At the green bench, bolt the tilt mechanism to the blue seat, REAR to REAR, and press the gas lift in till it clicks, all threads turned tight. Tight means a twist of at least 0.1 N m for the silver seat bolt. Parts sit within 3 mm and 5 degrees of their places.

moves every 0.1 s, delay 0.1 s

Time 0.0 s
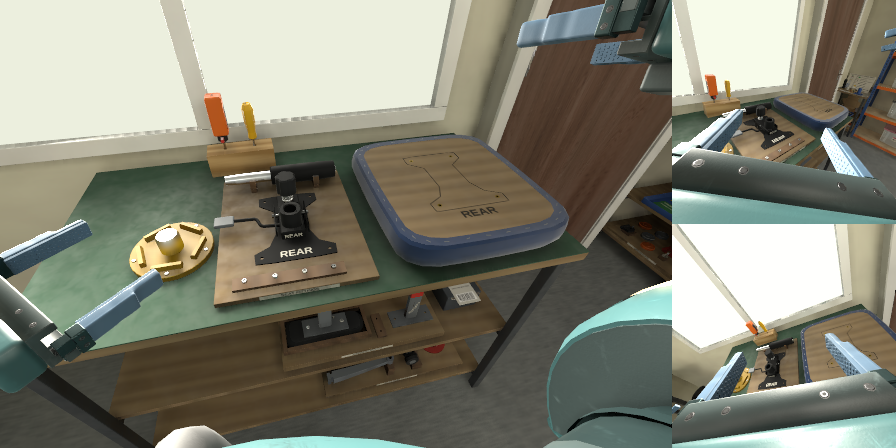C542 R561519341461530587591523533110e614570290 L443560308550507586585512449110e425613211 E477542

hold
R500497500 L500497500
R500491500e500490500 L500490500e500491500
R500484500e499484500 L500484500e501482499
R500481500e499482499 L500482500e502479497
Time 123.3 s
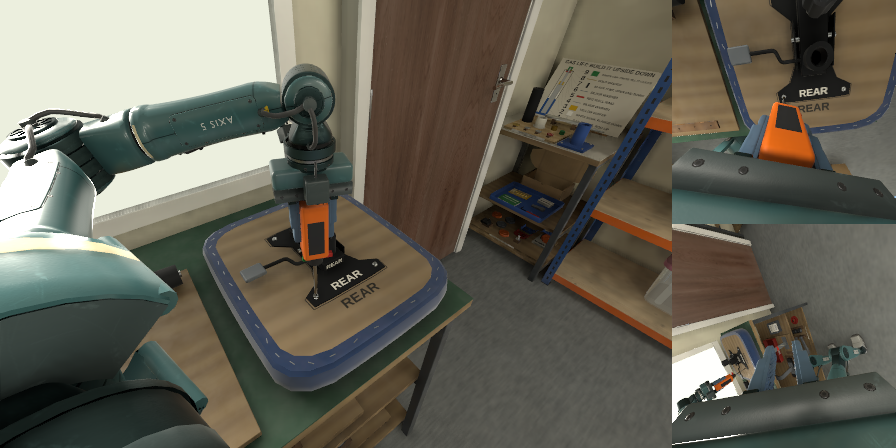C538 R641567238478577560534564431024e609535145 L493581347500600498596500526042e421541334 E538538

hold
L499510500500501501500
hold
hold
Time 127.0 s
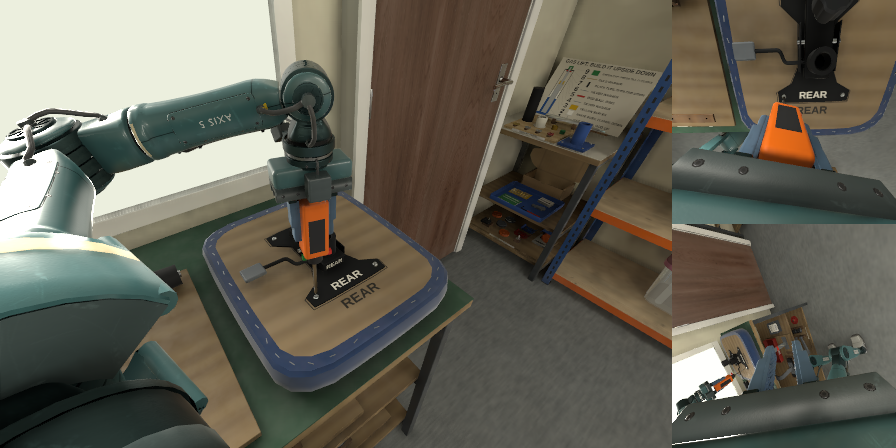C538 R641567238478577560534564431024e609535145 L493579347500600498593500536042e421541333 E538538

L493476495
L491475494
L491477493
L493484494
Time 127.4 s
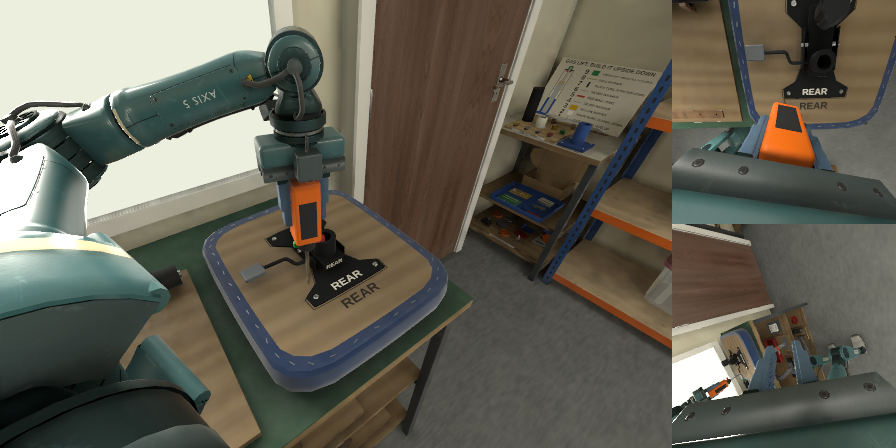C538 R641567238478577560534564431024e609535145 L490570345500600498593500536042e420539333 E538538

L495490497
L498495499
hold
hold
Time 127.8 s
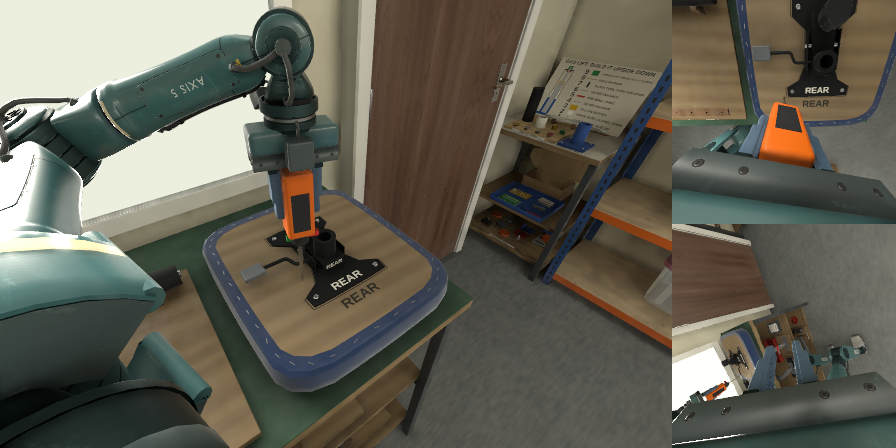C538 R641567238478577560534564431024e609535145 L488566344500600498593500536042e419538332 E538538

hold
L500499499
B496501502
B486505509
B472510519
B458514529
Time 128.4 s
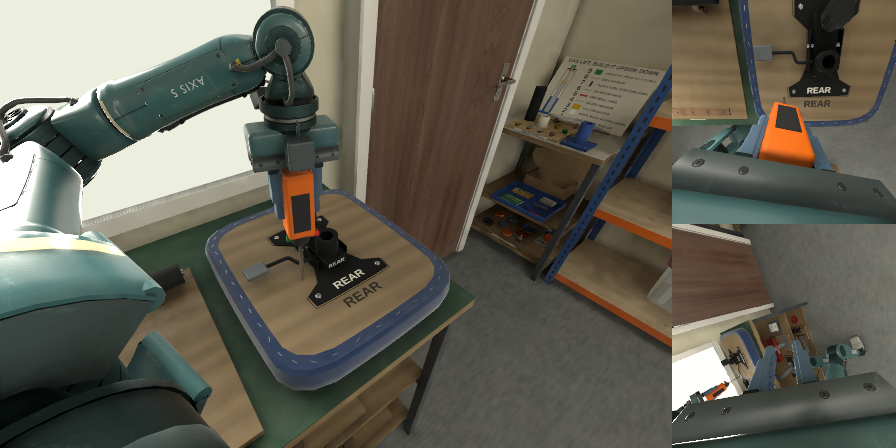C539 R641568238478577560534564431024e607535144 L488566343500600498593501536042e415538330 E538538

B448517534
B444518537
B445517536
L500499500 B452515532
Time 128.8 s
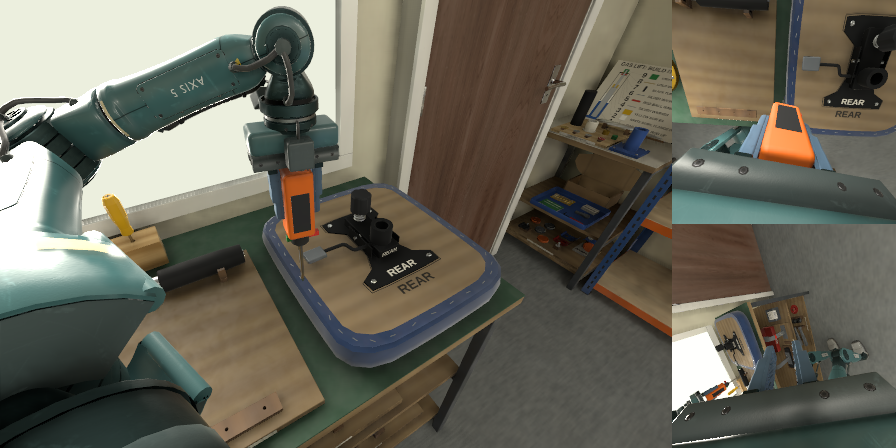C538 R641567238478577560534564431024e607535144 L488566344500600498593500536042e415538329 E538538

B464512524
B479507515
hold
hold
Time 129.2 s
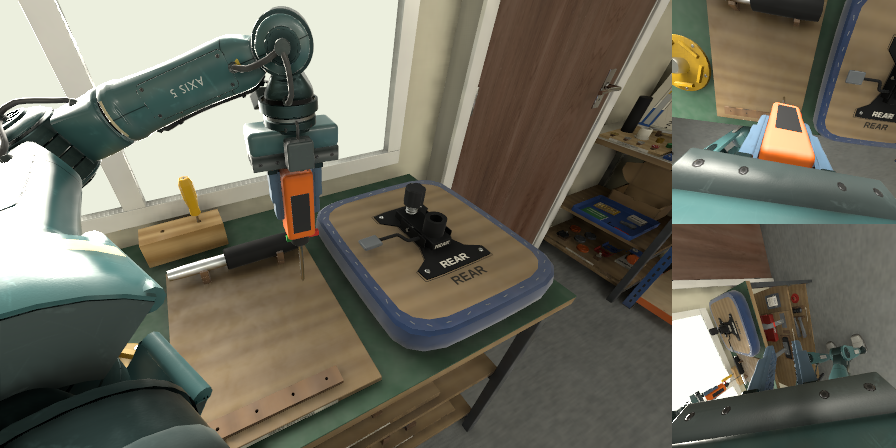C538 R641567238478577560534564431024e610535145 L488566344501600498593500536042e420538332 E538538

hold
hold
hold
hold
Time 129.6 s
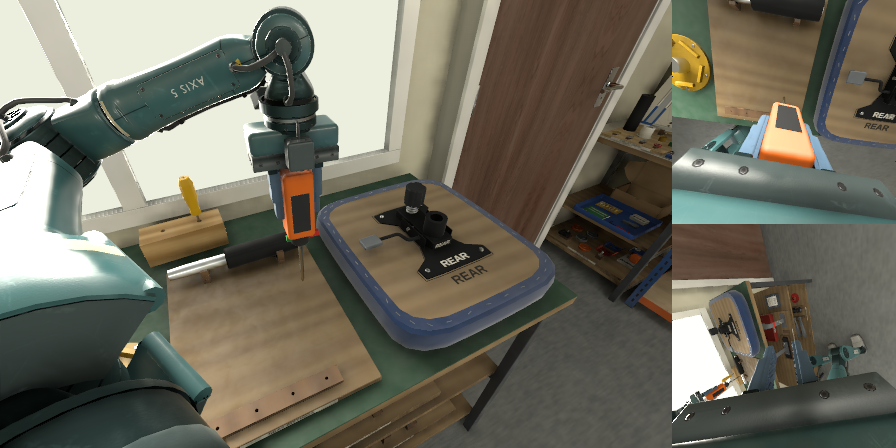C538 R641567238478577560534564431024e609535145 L488566344500600498593501536042e419538332 E538538

hold
L495499502500502500500
L488499506500505500500
L478499512500509500500
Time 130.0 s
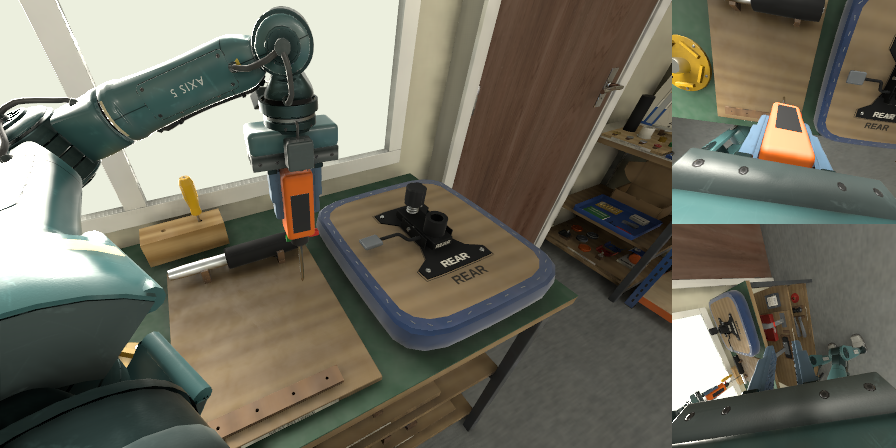C538 R641567238478577560534564431024e609535145 L487566344500600498594500535042e418538332 E538538

L470499517500513500500
L462499520500516500500
L457499522500518500500
L455499524500520500500
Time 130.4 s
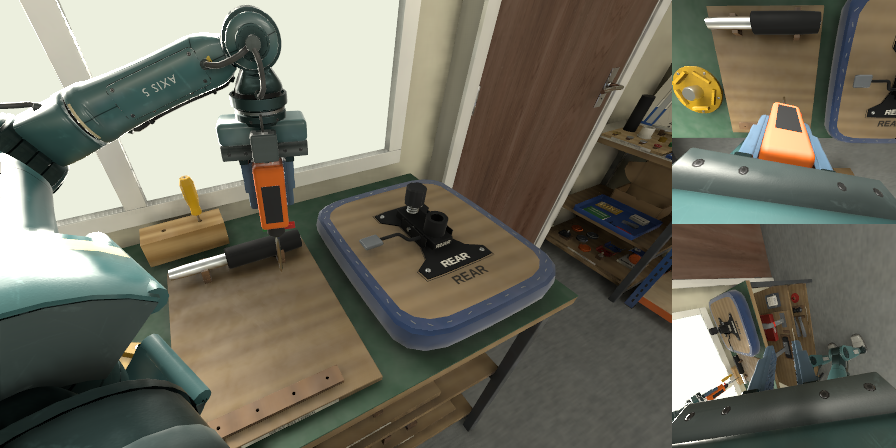C538 R641567238478577560534564431024e609535145 L473566351500600498599500515042e408538324 E538538

L455499525500520500500
L456499524500520500500
L456499524500520500500
L456499524500520500500
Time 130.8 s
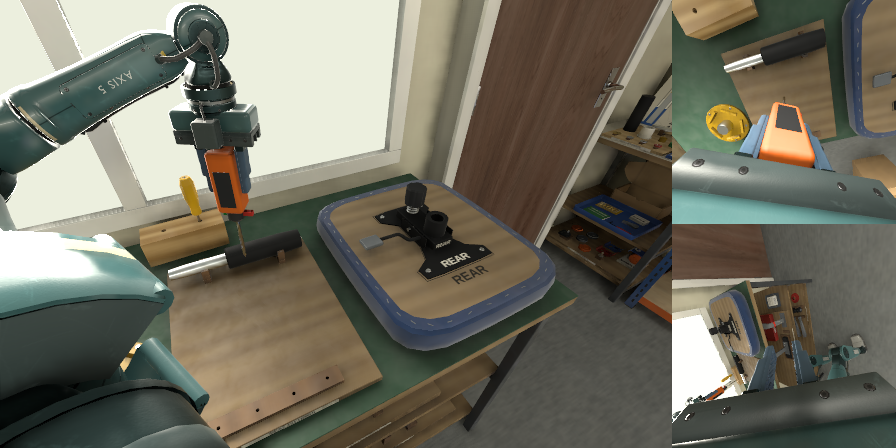C538 R641567238478577560534564431024e609535145 L454566362500600498599500486042e401538317 E538538

L455499524500519500500
L456499524500519500500
L456498524501520500500
L456498524501520500500
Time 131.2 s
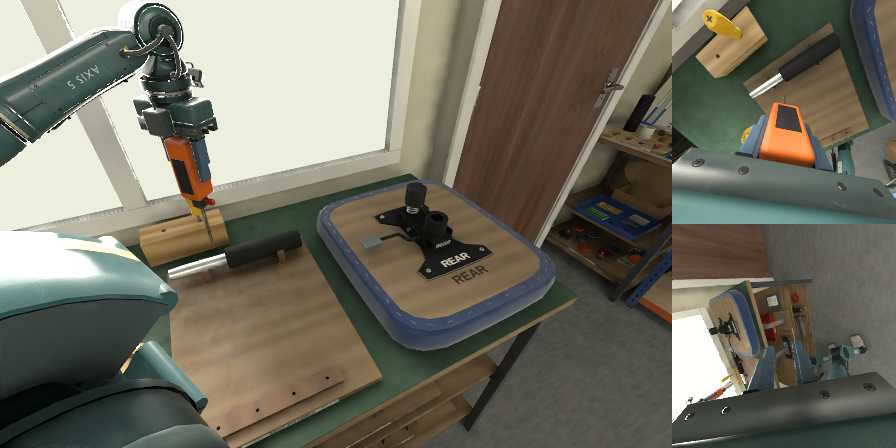C538 R641567238478577560534564431024e609535145 L438566371499600498593500463042e399537314 E538538

L456499524500520500500
L456499524500520500500
L458500525500520500500
L458501526501520500500
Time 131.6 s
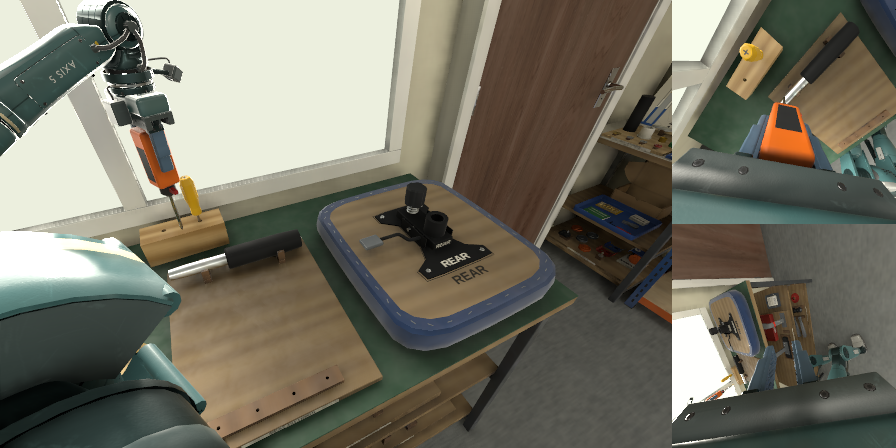C538 R641567238478577560534564431024e609535145 L419566381499600498578500438042e399537314 E538538

L461504527501519500500
L466509527501517500500
L474515526500515500500
L482518520500512500500
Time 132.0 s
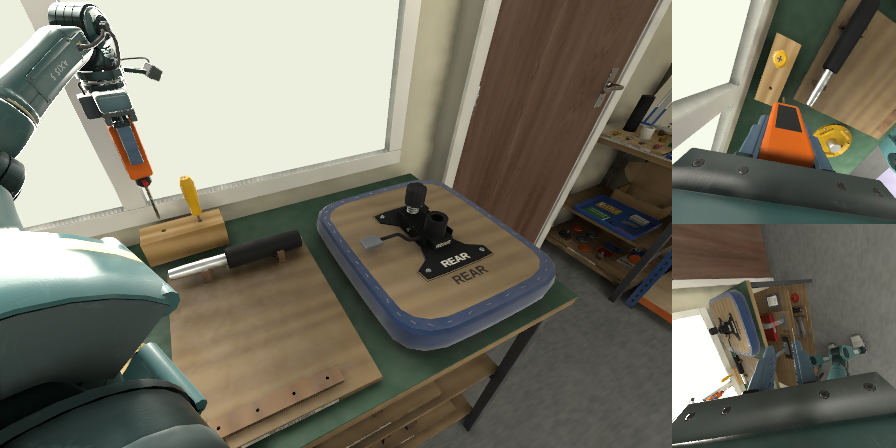C538 R641567238478577560534564431024e609535145 L400569393499600499557500418042e408538324 E538538

L491517513501508501500
L496512507
L500507503
hold
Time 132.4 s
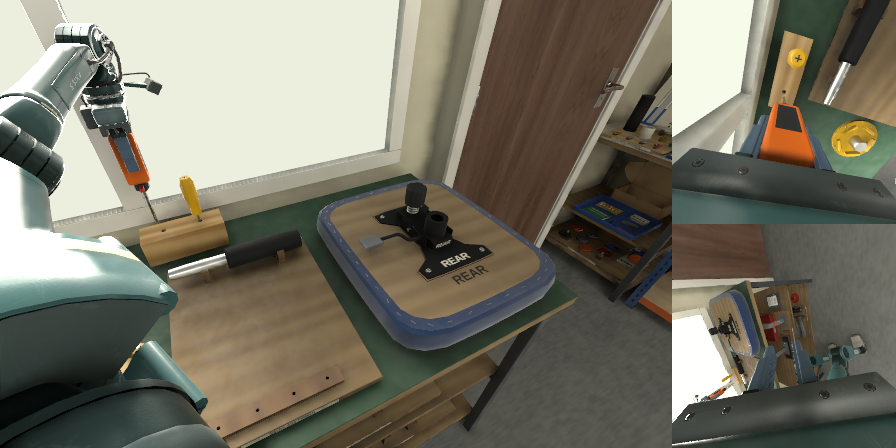C538 R641567238478577560534564431024e609535145 L396576398499600500549500413042e411539326 E538538

L501500500
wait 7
L501499500
hold
L501499500
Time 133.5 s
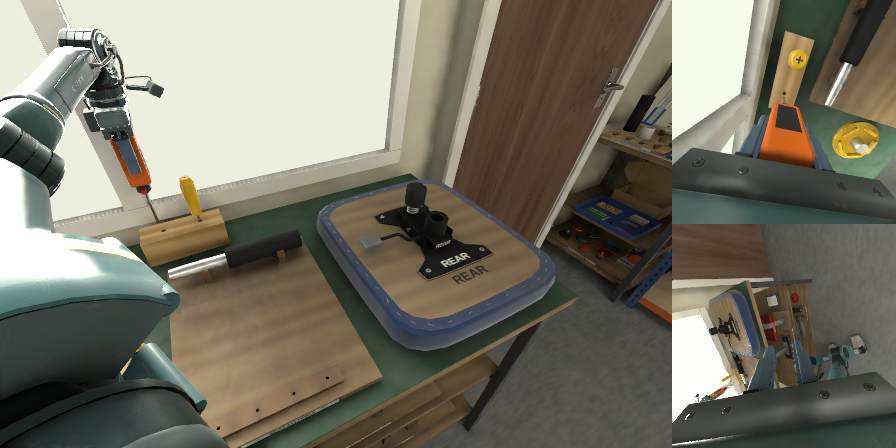C538 R641567238478577560534564431024e609535145 L397577398498600500549501413042e411539326 E538538

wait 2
L501501500
L501503500
L502507500
L502511500
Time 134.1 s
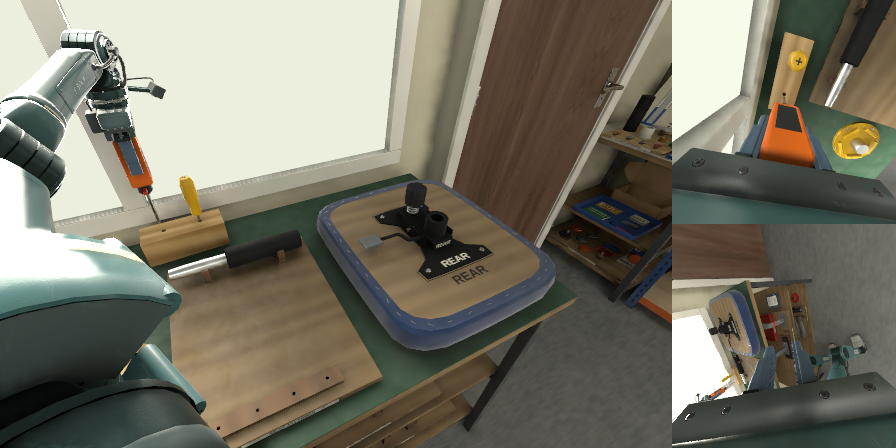C538 R641567238478577560534564431024e609535145 L397578398498600500549501413042e411539326 E538538

L502515500
L501518500
L500522500
L500524500
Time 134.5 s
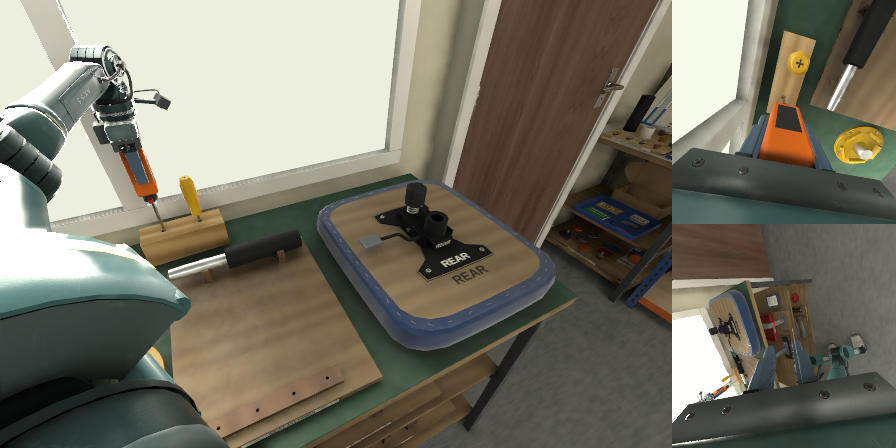C538 R641567238478577560534564431024e609535145 L398584398498600500549501413042e410541325 E538538

L500524500
L500523499500500499500
L500518499
L501512500
